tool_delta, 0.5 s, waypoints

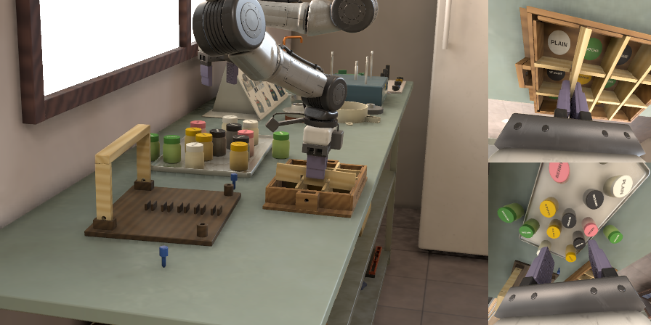R -55 340 2003, 0 100 0, 86 0 51, 59. L 160 473 1650, -5 100 1, 26 0 97, 5. Base. Camera 539, 0 27 96, 100 -2 0

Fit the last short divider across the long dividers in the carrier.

R500500500 L502500513500494500495 B500500500
